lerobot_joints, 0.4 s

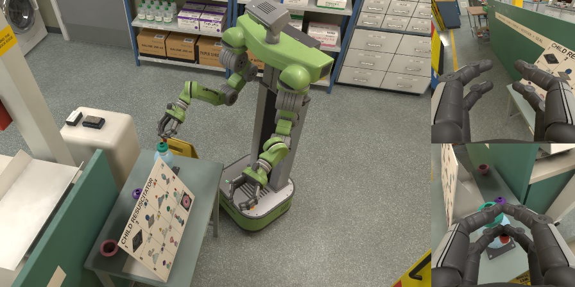R joints -8 -40 87 85 32 -87 109, 574 -99 244, 83 23 -51, 27 -96 1, 0, tips 18 -7 146, 18 6 146, -18 7 147, -18 -5 146. L joints 34 -21 86 75 44 -81 99, 585 443 359, 93 24 -27, 25 -97 0, 29, tips 19 23 146, 18 -22 146, -18 -23 146, -18 23 147. Torso joints 585. Base. Camera 1048 919 1392, -41 -53 -74, -80 61 0
{"right_j1.pos": -8.1, "right_j2.pos": -40.3, "right_j3.pos": 87.3, "right_j4.pos": 85.2, "right_j5.pos": 31.8, "right_j6.pos": -86.9, "right_j7.pos": 109.4, "right_grip.pos": 0, "right_thumb_x.pos": 18.1, "right_thumb_y.pos": -6.9, "right_thumb_z.pos": 146.3, "right_index_x.pos": 18.4, "right_index_y.pos": 5.5, "right_index_z.pos": 146.3, "right_middle_x.pos": -18.4, "right_middle_y.pos": 6.6, "right_middle_z.pos": 146.6, "right_ring_x.pos": -18.4, "right_ring_y.pos": -5.1, "right_ring_z.pos": 146.2, "left_j1.pos": 34.4, "left_j2.pos": -21.5, "left_j3.pos": 86.4, "left_j4.pos": 75.3, "left_j5.pos": 44.1, "left_j6.pos": -81.1, "left_j7.pos": 99.4, "left_grip.pos": 23, "left_thumb_x.pos": 18.5, "left_thumb_y.pos": 22.9, "left_thumb_z.pos": 146.5, "left_index_x.pos": 18.4, "left_index_y.pos": -22.5, "left_index_z.pos": 146.5, "left_middle_x.pos": -18.4, "left_middle_y.pos": -23.0, "left_middle_z.pos": 146.2, "left_ring_x.pos": -18.4, "left_ring_y.pos": 22.8, "left_ring_z.pos": 146.6, "t1.pos": 584.9, "forward.pos": 0.0, "left.pos": 0.0, "turn_left.pos": 0.0}

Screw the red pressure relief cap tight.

{"right_j1.pos": -8.8, "right_j2.pos": -39.7, "right_j3.pos": 85.1, "right_j4.pos": 84.1, "right_j5.pos": 30.5, "right_j6.pos": -84.5, "right_j7.pos": 108.8, "right_grip.pos": 0, "right_thumb_x.pos": 18.1, "right_thumb_y.pos": -4.1, "right_thumb_z.pos": 145.3, "right_index_x.pos": 18.4, "right_index_y.pos": 0.1, "right_index_z.pos": 144.4, "right_middle_x.pos": -18.4, "right_middle_y.pos": 1.6, "right_middle_z.pos": 144.6, "right_ring_x.pos": -18.4, "right_ring_y.pos": -2.2, "right_ring_z.pos": 143.8, "left_j1.pos": 34.3, "left_j2.pos": -21.0, "left_j3.pos": 86.4, "left_j4.pos": 74.8, "left_j5.pos": 43.9, "left_j6.pos": -81.0, "left_j7.pos": 99.5, "left_grip.pos": 24, "left_thumb_x.pos": 18.5, "left_thumb_y.pos": 22.4, "left_thumb_z.pos": 146.0, "left_index_x.pos": 18.4, "left_index_y.pos": -22.4, "left_index_z.pos": 146.4, "left_middle_x.pos": -18.4, "left_middle_y.pos": -23.5, "left_middle_z.pos": 146.0, "left_ring_x.pos": -18.4, "left_ring_y.pos": 22.7, "left_ring_z.pos": 146.7, "t1.pos": 584.2, "forward.pos": 0.2, "left.pos": 0.2, "turn_left.pos": 0.0}
